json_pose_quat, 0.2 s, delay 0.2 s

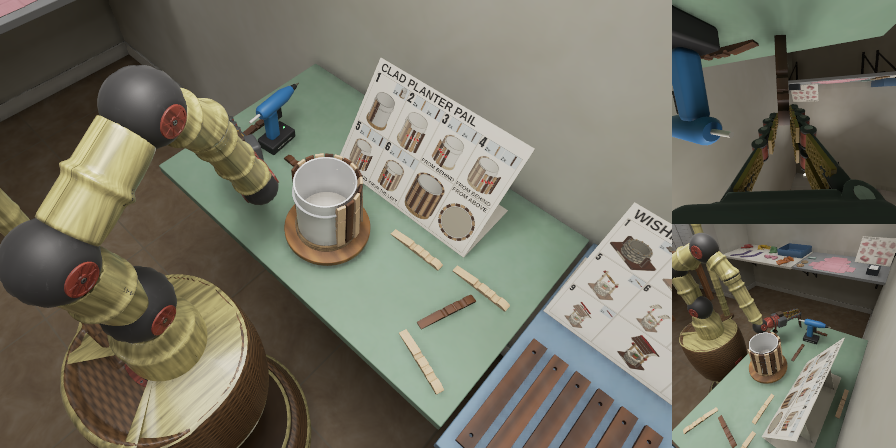R 462 348 135, 33 93 -17, -94 33 1, 19. Base. Camera 23 -472 1001, 40 38 -83, 69 -72 0
{"arm": {"position": [0.462, 0.348, 0.135], "rotation": [0.523, -0.440, 0.627, 0.374], "gripper": 0.019}, "base": [0.000, 0.000, 0.000]}

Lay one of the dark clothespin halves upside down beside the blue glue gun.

{"arm": {"position": [0.445, 0.300, 0.105], "rotation": [0.431, -0.489, 0.693, 0.308], "gripper": 0.018}}
